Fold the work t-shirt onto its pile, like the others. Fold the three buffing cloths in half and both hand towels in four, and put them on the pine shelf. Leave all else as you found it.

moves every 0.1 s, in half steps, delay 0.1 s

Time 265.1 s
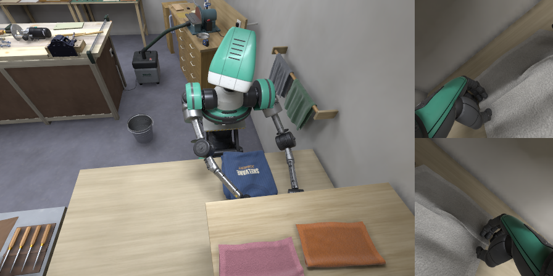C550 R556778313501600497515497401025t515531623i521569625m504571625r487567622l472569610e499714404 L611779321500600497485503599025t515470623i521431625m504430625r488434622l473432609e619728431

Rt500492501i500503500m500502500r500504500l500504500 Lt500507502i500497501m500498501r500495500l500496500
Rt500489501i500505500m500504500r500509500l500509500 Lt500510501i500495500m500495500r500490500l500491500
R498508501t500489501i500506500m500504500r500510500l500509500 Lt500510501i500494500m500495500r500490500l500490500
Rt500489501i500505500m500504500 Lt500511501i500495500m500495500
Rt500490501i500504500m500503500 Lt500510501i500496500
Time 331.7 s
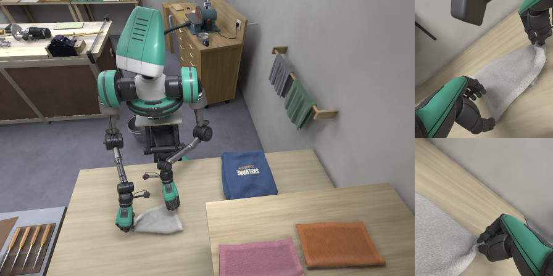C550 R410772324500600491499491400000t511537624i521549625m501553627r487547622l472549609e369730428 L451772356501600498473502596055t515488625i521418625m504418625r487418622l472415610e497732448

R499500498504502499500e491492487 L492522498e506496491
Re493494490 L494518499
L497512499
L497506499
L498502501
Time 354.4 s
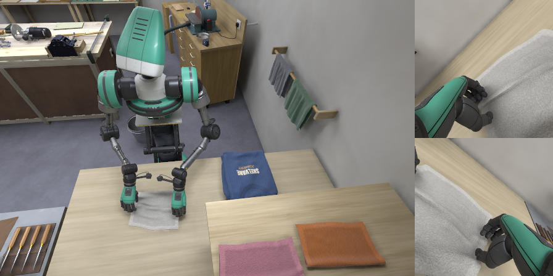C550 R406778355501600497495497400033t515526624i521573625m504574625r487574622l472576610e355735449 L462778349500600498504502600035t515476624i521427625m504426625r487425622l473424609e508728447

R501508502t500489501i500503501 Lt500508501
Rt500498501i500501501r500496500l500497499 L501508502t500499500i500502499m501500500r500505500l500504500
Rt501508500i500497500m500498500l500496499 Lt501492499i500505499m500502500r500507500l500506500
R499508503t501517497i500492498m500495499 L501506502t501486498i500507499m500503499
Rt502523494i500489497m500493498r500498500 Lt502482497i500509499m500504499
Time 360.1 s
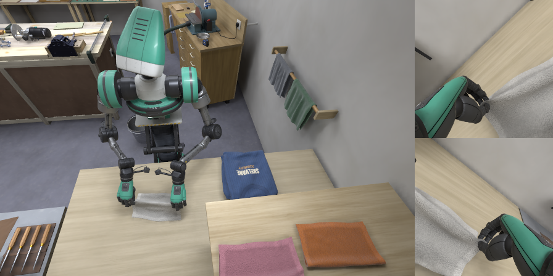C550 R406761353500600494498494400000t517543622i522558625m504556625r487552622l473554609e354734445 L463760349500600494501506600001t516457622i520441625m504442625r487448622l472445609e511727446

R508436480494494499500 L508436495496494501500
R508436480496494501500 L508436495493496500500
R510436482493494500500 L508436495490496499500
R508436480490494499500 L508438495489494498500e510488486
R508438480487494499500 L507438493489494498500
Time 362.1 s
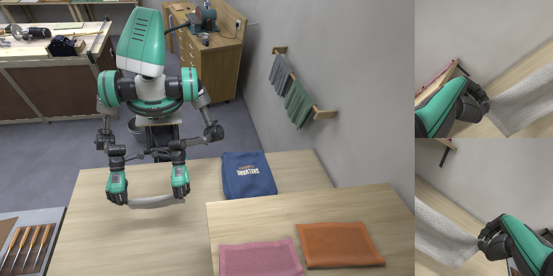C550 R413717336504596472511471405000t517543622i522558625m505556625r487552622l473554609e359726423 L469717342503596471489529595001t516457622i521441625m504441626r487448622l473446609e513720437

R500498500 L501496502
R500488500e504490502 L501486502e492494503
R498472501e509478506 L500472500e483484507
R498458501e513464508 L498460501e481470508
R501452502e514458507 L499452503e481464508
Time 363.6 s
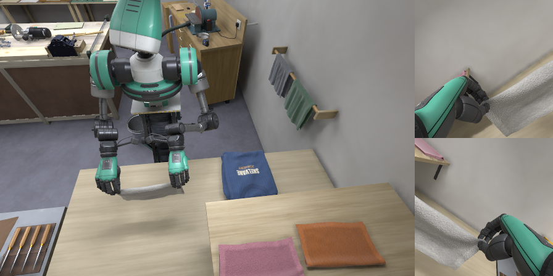C550 R413690336504596471511471405000t517544622i522558625m505556625r487552622l473554609e365701427 L469690342504596471489529595001t516457622i521441625m504441626r487448622l473446609e504697439

R498470501e507464507 L500470500e486468507
R500480500e508472509 L500480500e485476510
R500492500500500500500e507488507 Le488490508
hold
hold
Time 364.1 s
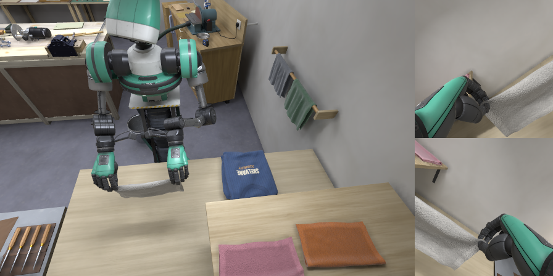C550 R413683336504596471511471405000t517544622i522558625m505556625r487552622l473554609e367693429 L469683342504596471489529595001t516457622i521441625m504441626r487448622l473446609e501690441

hold
hold
hold
B500504500
B500512500
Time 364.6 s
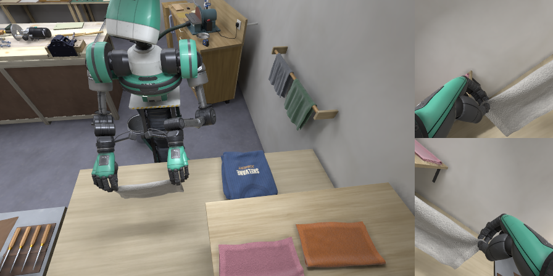C550 R413684336503596471511471405000t517544622i522558625m505556625r487552622l473554609e367693429 L469683342504596471489529595001t516457622i521441625m504441626r487448622l473446609e501691441

B500519500
R511498502501500502500 B500526500
L510500501501500502500 B500533500
B500540500
L504498502 B501544501
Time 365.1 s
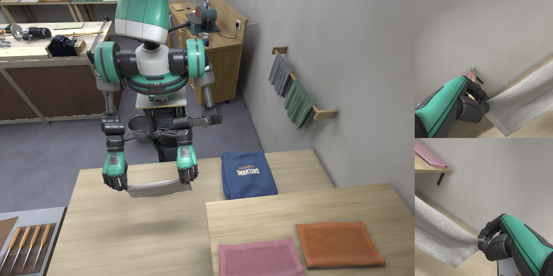C550 R424684337503596472511471405000t517543622i522558625m505556625r487552622l473554609e379693430 L481683343504596471489529595001t516457622i521441625m504441626r487448622l473446609e512691443

B501549501
B500552500
B500555500
B500557501
B500557501
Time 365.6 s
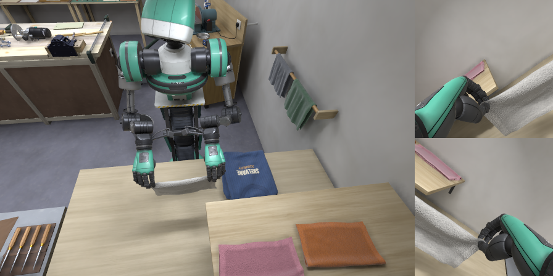C550 R451684340503596472511471405000t517544622i522558625m505556625r487552622l473554609e406693433 L508683347504596471489529595001t516457622i521441625m504441626r487448622l473446609e539691446

B501556500
R499498498 B501555500
B500552500
B500548501
B500543501
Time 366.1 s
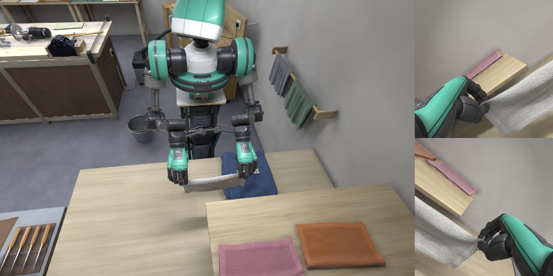C550 R482683343503596472511471405000t517544622i522558625m505556625r487552622l473554609e436693436 L539683350504596471489529595001t516457622i521441625m504441626r487448622l473446609e569691449

B500538500
B500531500
B500524500
B500517500
B501510500
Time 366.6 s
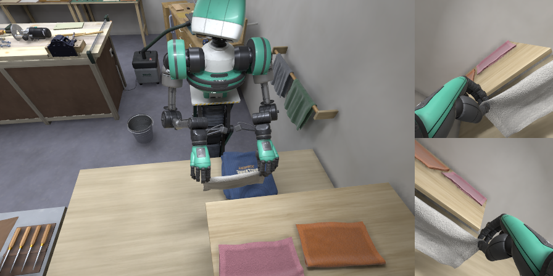C550 R502683345503596472511471405000t517544622i522558625m505556625r487552622l473554609e455693438 L558683352503596471489529595001t516457622i521441625m504441626r487448622l473446609e588691451

hold
hold
hold
hold
hold
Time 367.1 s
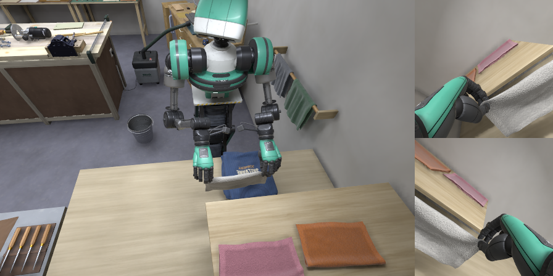C550 R503683345503596472511471405000t517544622i522558625m505556625r487552622l473554609e457693438 L560683352504596471489529595001t516457622i521441625m504441626r487448622l473446609e591691451

hold
hold
hold
hold
hold
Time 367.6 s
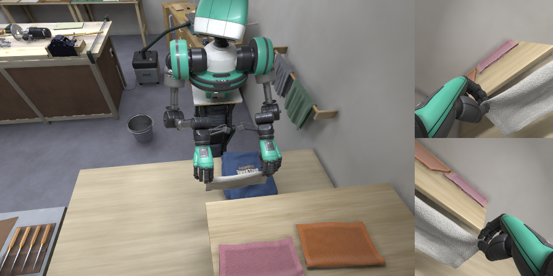C550 R504683345503596472511471405000t517544622i522558625m505556625r487552622l473554609e457693438 L560683352504596471489529595001t516457622i521441625m504441626r487448622l473446609e591691451

hold
hold
hold
hold
hold
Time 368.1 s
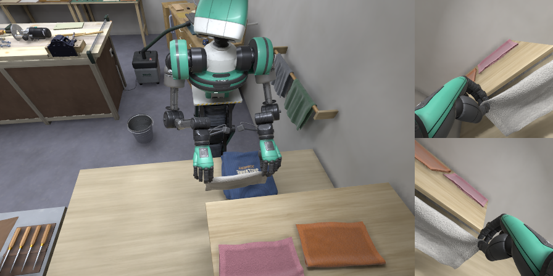C550 R504683345503596472511471405000t517544622i522558625m505556625r487552622l473554609e457693438 L560683352504596471489529595001t516457622i521441625m504441626r487448622l473446609e591691451

hold
hold
hold
hold
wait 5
R500488500497500499500e494496494 L500488500497500499500
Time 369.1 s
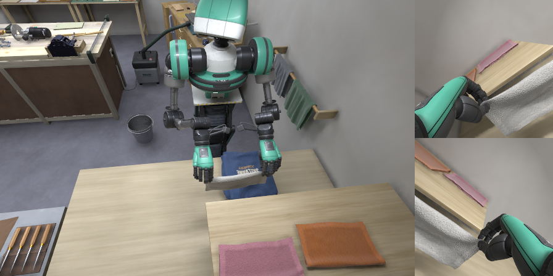C550 R504683345503596472511471405000t517544622i522558625m505556625r487552622l473554609e457693438 L560683352504596471489529595001t516457622i521441625m504441626r487448622l473446609e591691451

R502474499494500499500e485490488 L502474499494500499500
R504460495490500499500e481484482 L504460495490500499500
R504452492487500499500e487484480 L503452491487500499500
R504448488486500497500 L506448487487500499500
R505450482484500498500 L505450482484500498500
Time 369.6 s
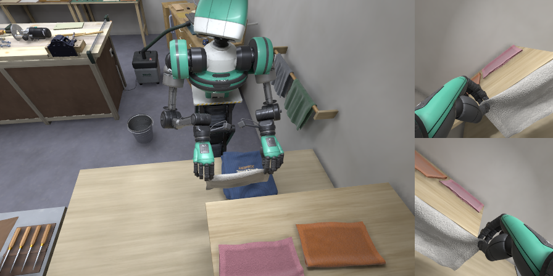C550 R504675344504594465511465407000t517544622i522558626m505557625r487552622l473554609e454690434 L560675351504594465489535593001t516457622i521441625m504441626r487448622l473446609e591689449

R506452477484500498500 L506452477484500498500
R507456471484500498500 L507456471486500500500
R509460466487500499500e496480476 L507460464486500500500
R508466461487500499500e494474473 L508466461487500499500
R506470458489500498500e492474474 L509470458489500498500
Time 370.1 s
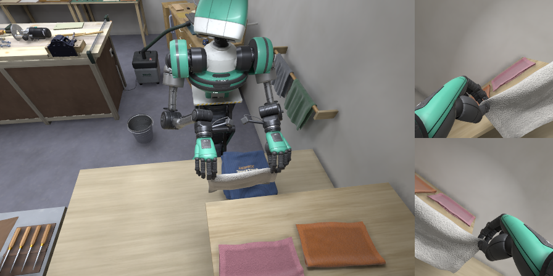C550 R507663337506588453510453413000t517544622i522558626m505557625r487552622l473554609e456686429 L562663343506588453490548587000t516457622i521441625m504441626r487448622l473446609e591686444

R506474455489498498500e498476475 L508472457489500498500
R507476452489500498500e506480480 L508476454487500499500
R509480451487500499500 L509480451488500500500e508478480
R509484451487500499500 L510486450488500500500e512476482
R509492451487500499500e501480483 L510492450487498499500e512478485
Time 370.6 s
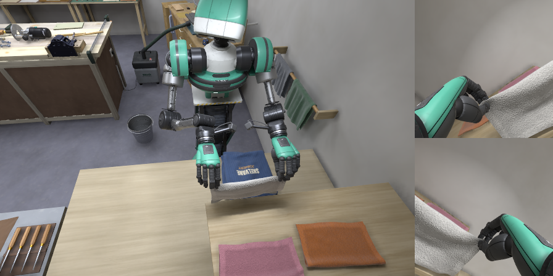C550 R509656324507583444510444418000t517544622i522558626m505557625r487552622l473554609e456680422 L565656330507583444490556582000t516456622i521441626m504441626r487448622l473446609e591680438

R509496448489500498500e491474479 L508496450487500499500e505480485
R505500446490500499500e500476481 L508498447490500499500e496482483
R505502446490500499500e509480485 L508502447490500499500e492482484
R507502448490500499500e506476484 L507502448490500499500e498476482
R508502450492500498500e502470482 L507502448490500499500e504470481
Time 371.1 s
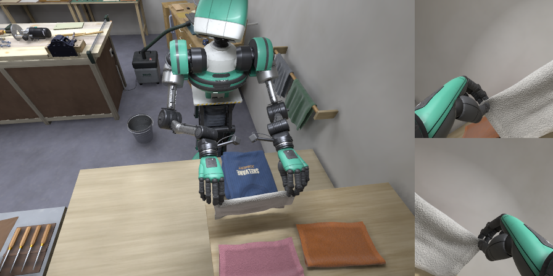C550 R511655309507577437509436424000t517544622i522558626m505557625r487552622l473554609e457673417 L567655316508577437491564576000t516456622i521441626m504441626r487448622l473446609e592674434

R508502450492500498500e508472480 L509502448490500499500e498470479
R508504447489500498500e514470481 L509504448490500499500e496470479
R508506447489500498500e514466481 L508506447490500499500e493468478
R505506446492500498500 L508506447490500499500e486468478
R505510449492500498500 L508510450492500498500
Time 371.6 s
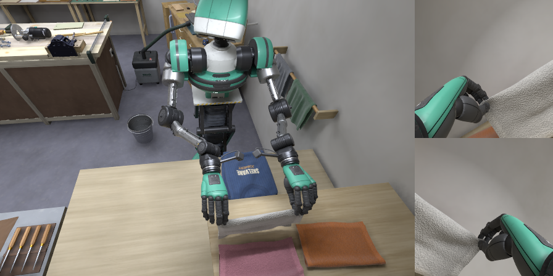C550 R514656294508571430508430429000t517544622i522559626m505557625r487552622l473554609e460664412 L570656301509571430491570571000t516456622i521441626m504441626r487448622l473446609e591665428

R507518452490500499500 L507518452492500498500
R506526462490500499500 L506526462491500501500
R502534492 L502534492496500501500
R496538524502500499500 L495538522500500500500
R493536540504500499500 L495536539503500501500
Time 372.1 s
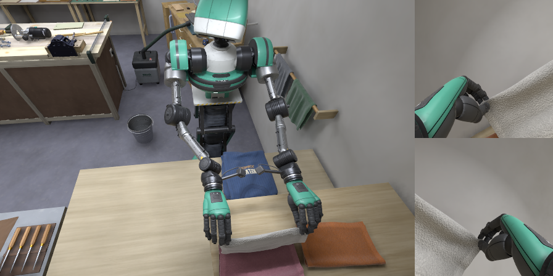C550 R515661283509566426508425434000t517544622i522559626m505557625r487552622l473554609e468660410 L571661290509567426492574566000t516456622i521441626m504441626r487448622l473446609e585661424

R494532545503500501500 L494532545503500501500
R495534544 L495534544
R495538539503500501500 L495538539503500501500
R495540537 L494542535
R496540534503500501500 L494542535503500501500
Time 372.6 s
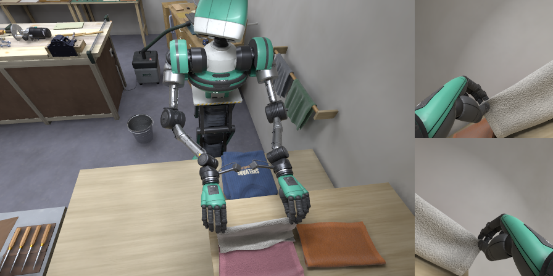C550 R513671295509569428508427432000t517544622i522559626m505557625r487552622l473554609e461672416 L570671302509568428492573568000t516456622i521441626m504441626r487448622l473446609e589673432

R495540537 L494540538
R494540538 L494538538502500499500
R496540538 L495538537
R497538535 L495538537
R495532529 L496532531
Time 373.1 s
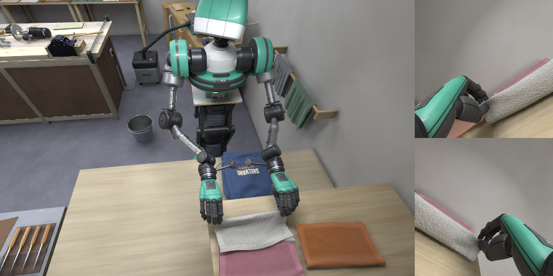C550 R512683305509569428508428431000t517544622i522559626m505557625r487552622l473554609e456682424 L568682311509569429492572569000t516456622i521441626m504441626r487448622l473446609e591683441

R497522521 L497524521
R499512510 L499512510
R499504503
hold
hold
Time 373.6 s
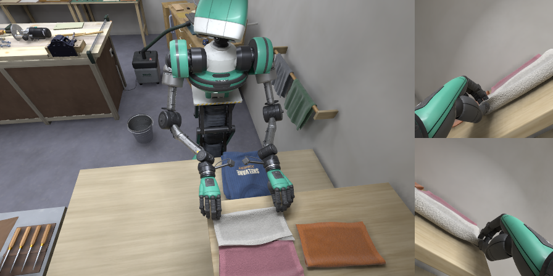C550 R511688310509569429508428431000t517544622i522559626m505557625r487552622l473554609e454686429 L567688316509569429492572569000t516456622i521441626m504441626r487448622l473446609e592687446

hold
R499500506501500502500 L498500504
R499500510 L497500509
R500500514 L498500516
R498500518 L499500520
R497500521 L497502521
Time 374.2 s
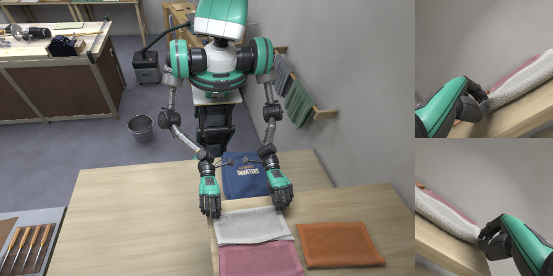C550 R511688311508570429508428431000t517544622i522559626m505557625r487552622l473554609e453687430 L567688318509570429492572569000t516456622i521441626m504441626r487448622l473446609e592688447

R499502520 L498502518
R498500516 L498500516
R499502510 L498502511
R501500504 L499502506
L501498502
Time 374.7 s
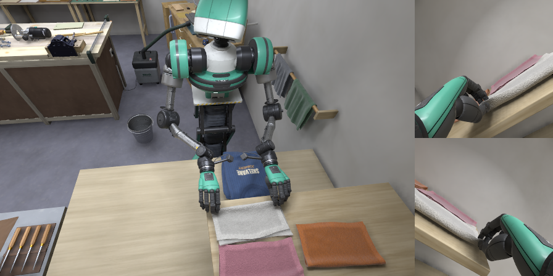C550 R510688316508570429508428431000t517544622i522559626m505557625r487552622l473554609e451689433 L566688323509570429492572569000t516456622i521441626m504441626r487448622l473446609e593690451

hold
hold
R499496503t502521490
R499494503t501514494i498486495m500495497r500502500l500502501 L501496502t501486493i500513495m501508496r500498500l499498500
R499492503t499498500i498497498m500502499r500508500l499507501 L499492503t500501500i500504498m500501498r500492500l500495500
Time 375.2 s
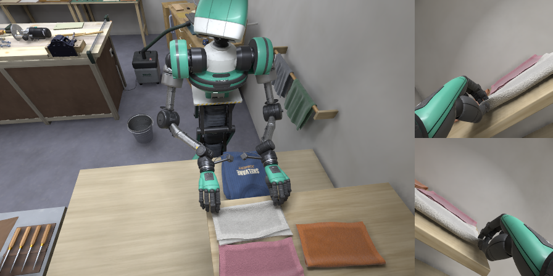C550 R511688316508570429508428431000t517544622i522559626m505557625r487552622l473554609e451689433 L567688323509570429492572569000t516456622i521441626m504441626r487448622l473446609e593690451

R499490503t498491502i499500499m499502500l500506500 L499490503501500502500t499509502i500500499m500500499l499493500
R499490506t499484502i499506499m500508500r500510500l500507500 L499490506t498516502i500494499m500494499r500493499l500490500
R500492507t499488502i500503500m500503500r500504500 L498492508t498511502i500497500m500498500r500496500l500494500
R498494508t500489501i500507501m500507500r500507500l500508500 L498494508t499511501i500493501m500493500r500492500l501493500
R498494508t500497500i500503500m500502500r500503500l500505500 L498494508t500503500i500497500m500497500r500494501l500496500
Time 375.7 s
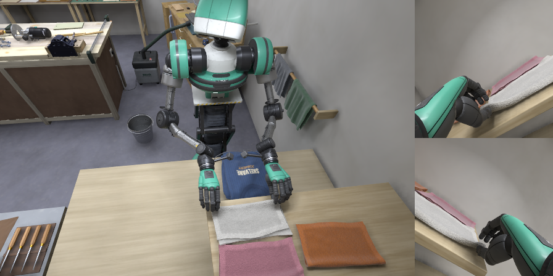C550 R510686317508570429508428431017t515531624i521562625m504563625r487562622l472562609e451689433 L566686324508570429491571569018t515470624i521437625m504437625r487439621l472436609e594690451

R498492508t500494500i500507500m500507500r500508500l500508500 L498494508t500505500i500494500m500493500r500492500l500492500
R498494508t500499500i500502500m500502500r500503500l500503500 L498492508t501500500i500499500m500498500r500498500l500497500
R498494508t500495500i500505500m500505500r500505500l500506500 L500492507502500499500t500504500i500496500m500496500r500495500l500495500
R500492507t500498500i500502500m500502500l500503500 L500494507t500502500i500498500m500498500r500498500l500498500
R500492507503498501500t500496500i500504500m500504500r500504500l500504500 L498494508t500504500i500496500m500496500r500496500l500496500
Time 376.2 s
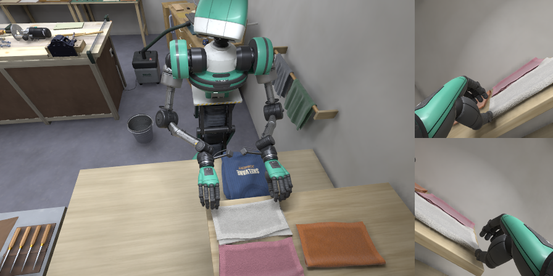C550 R510684319508570429508428431029t515525624i521569625m504569625r487569622l472571610e449689434 L566684326509570429491571570028t515475624i521432625m504431625r487431621l472429610e595690452

R498494508 L499492510i500498500m500498500r500498500l500498500
R498492508t500497500i500503500m500503500r500502500l500503500 L498492508t500503500i500497500m500497500r500497500l500497500
R498492508t500497500i500502500m500502500r500502500 L498492508503500501500
R500492507i500502500m500502500r500502500l500502500 L498492508t500503500i500497500m500498500r500498500l500498500
R500494507i500502500m500502500r500502500l500502500 L500492507m500498500r500498500l500498500
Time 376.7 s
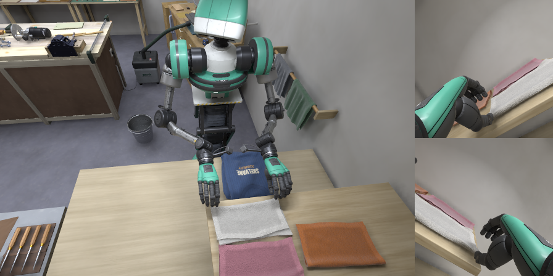C550 R510683322509571430509429430038t515520624i521573625m504574625r487574622l472576610e448689434 L566683328509571430491570570037t515479624i521427625m504426625r487426622l472424610e596690453

R500494507 L499496506
R499496506503500501500 L499496506
hold
R500498500500500500500
hold
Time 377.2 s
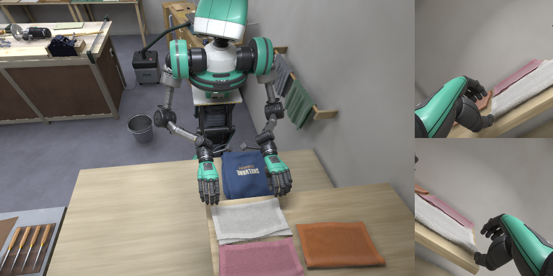C550 R509682323509572431509430429041t515519624i521575625m504575625r487576622l472578610e447689434 L566681330508571430491570571041t515481624i521425625m504425625r487424622l472422610e596690454

hold
R501492504503500501500t500498500i500501500m500501500r500501500l500501500 L499492503503500501500t500501500i500499500m500499500r500499500l500499500
R501486509504500499500t500497500i500502500m500502500r500503500l500502500 L500486507506500501500t500503500i500498500m500498500r500498500l500497500
R499478513507500500500t500497500i500503500m500503500l500503500 L499478513507500500500i500497500m500497500r500497500
R497472514510502501500t501497500 L498474516510500501500
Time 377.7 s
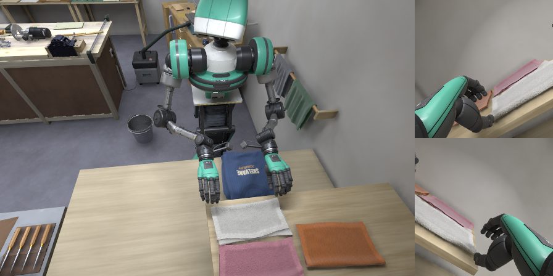C550 R510680324509573432509432428045t514517624i521577625m504577625r487577622l472579610e447688434 L566680331508573432491568573044t514483624i521424625m504423625r487423622l472421610e597690453

R498470516511502502500t501497500i500503500m500503500r500503500l500503500 L497470517511500502500t501503500i500497500m500497500r500497500l500497500
R498472516511500502500 L498470516511500502500
R499476513510500501500t500497500i500503500m500502500r500503500l501502500e493486486 L499476513510500501500t500503500i500497500m500497500r500497500l500497500
R499482510507500500500 L498482508507500500500
Rm500501500
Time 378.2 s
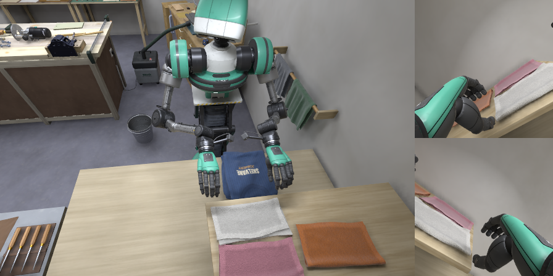C550 R509673328507579439509439422052t515513624i521581625m504580625r487581622l472583610e446685430 L565673335507579439490561579052t515487624i521420625m504419625r487419622l472416610e599687450

Lt500501500
R500498500 L501500502
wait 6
B498499505
B492497519
B484494537
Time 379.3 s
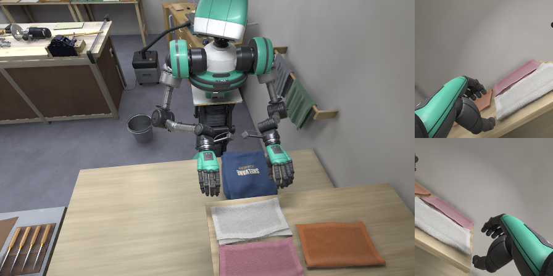C550 R510672329508580440510440421054t515512624i521581625m504581625r487582622l473583610e446685430 L566672336508580440490560579054t515488624i521419625m504418625r487418622l472416610e599687450

B479492550
B477491555
B478491551
B483493539
B491497521
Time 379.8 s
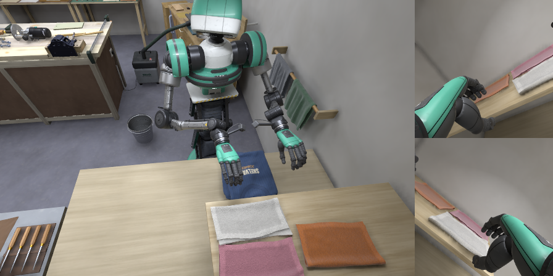C550 R531672341518579442524439424054t515512624i521581625m504581625r487582622l473583610e451685428 L585672357518579442476561576054t515488624i521419625m504418625r487418622l472416610e598687475

B497499509
B500500509
L505502497 B499499515
B498499522
B498499530
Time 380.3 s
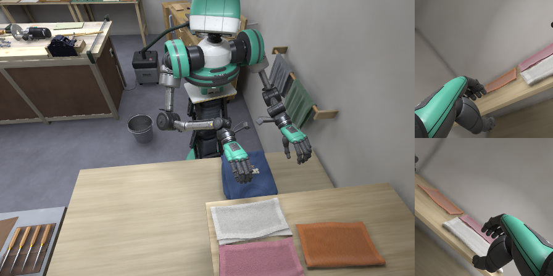C550 R539673342521580444528440425054t515512624i521581625m504581625r487582622l473583610e453685426 L592673362521580444471560575054t515488624i521419625m504418625r487418622l472416610e597687482

B498498537
B497497544
B497498551
B497498557
B496497562
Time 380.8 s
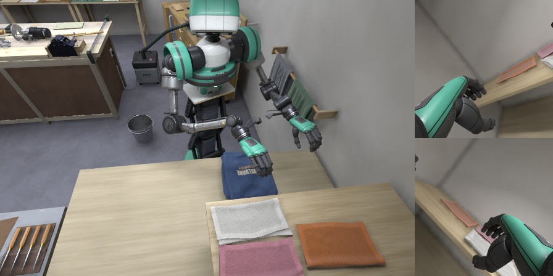C550 R560672350530580447539439431054t515512624i521581625m504581625r487582622l473583610e463685420 L610672378530580447461560569054t515488624i521419625m504418625r487418622l472416610e597687497

B495496567
B495496571
B495496575
B495496578
B495496580
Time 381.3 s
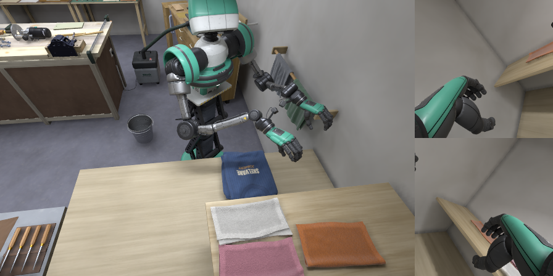C550 R594672370542580457556439443054t515512624i521581625m504581625r487582622l473583610e482685412 L634672410542580457444561557054t515488624i521419625m504418625r487418622l472416610e592687521

B495496582
B495495584
B495495584
B495496583
B495496581
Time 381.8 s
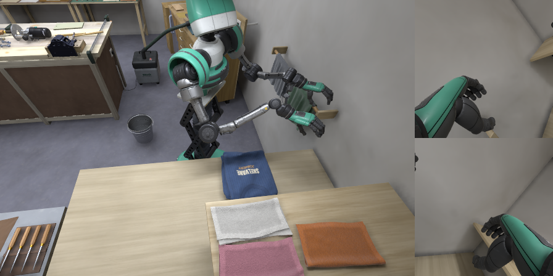C550 R626672404553580472571440463054t515512624i521581625m504581625r487582622l473583610e507685409 L653672454553580472429560537054t515488624i521419625m504418625r487418622l472416610e578687547

B495496580
B495496578
B495496574
B496496570
B496497566
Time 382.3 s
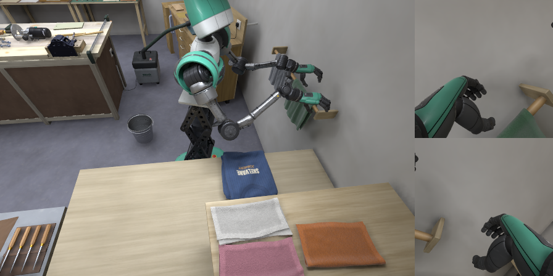C550 R646672444559580489578440486054t515512624i521581625m504581625r487582622l473583610e530685414 L656672500559580489422560514054t515488624i521419625m504418625r487418622l472416610e557687566

B496497562
B496497556
B497497550
B497498543
B498498536
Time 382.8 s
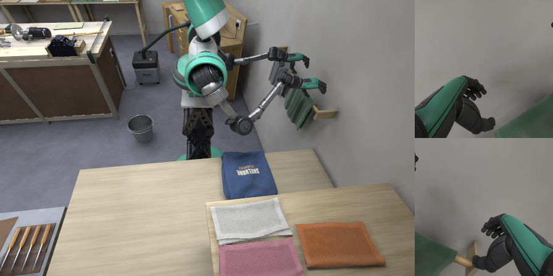C550 R652672477560580502580439504054t515512624i521581625m504581625r487582622l473583610e546685422 L650672534560580502420560496054t515488624i521419625m504418625r487418622l472416610e538687576

B498499530
B499499523
B499499514
B499499507
hold
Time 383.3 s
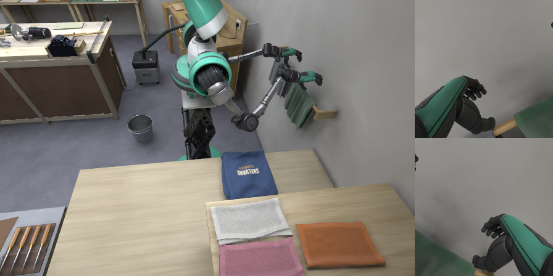C550 R653672493560580509579439512054t515512624i521581625m504581625r487582622l473583610e553685427 L644672549560580509421560488054t515488624i521419625m504418625r487418622l472416610e529687579

hold
hold
hold
R505502497499500506500 L505502497499500506500
R511506491499500510500 L512506490499500510500
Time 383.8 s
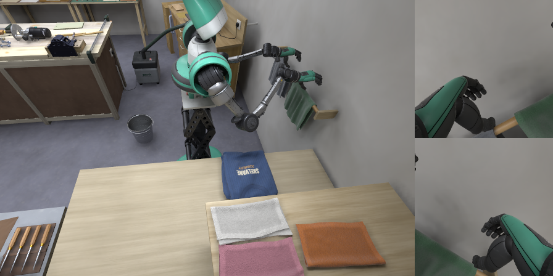C550 R652672493560580509579439512054t515512624i521581625m504581625r487582622l473583610e553685427 L644672549560580509421560488054t515488624i521419625m504418625r487418622l472416610e529687579

R516510485498502516500 L520510482498502516500
R521514481497502521500 L523514480497502521500
R522516483498502523500 L523514480497502521500
R521518484498502523500 L522516483497502521500
R519518485497500521500 L521518484497502521500
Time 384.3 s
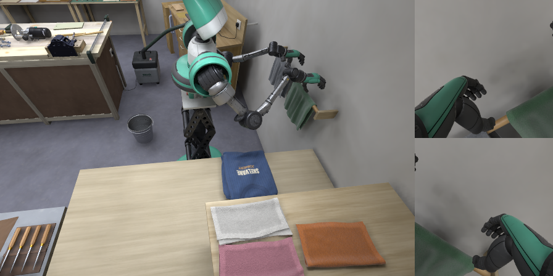C550 R657676489547588507587453512054t515512624i521581625m504581625r487582622l473583610e557681428 L649676545547588507413547488054t515488624i521419625m504418625r487418622l472416610e537682575

R517518486497500521500 L519520485497502521500
R517520486498502523500 L520520487498500523500e533466488
R517522489498502523500 L521522489496500524500e534458497
R518524491497500521500 L521524491495500522500e532458501
R518528491497500521500 L519528492497500521500e528460496
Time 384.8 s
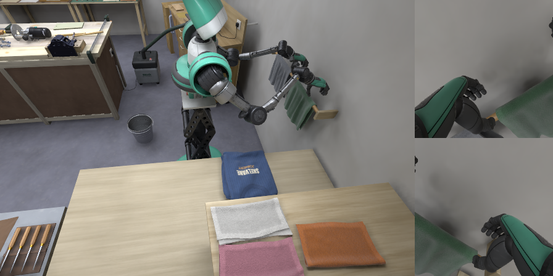C550 R661682485527596504595472512054t515512624i521581625m504581625r487582622l473583610e563675431 L653682541527596504405527488054t515488624i521419625m504418625r487418622l472416610e546674571

R516528492498500523500 L517528493497500521500e527464487
R514526493497500521500 L514526493497500521500
R510524493497500517500 L511524495498500518500
R507516496499500513500 L508516497498500511500
R503508498 L504506499499500506500
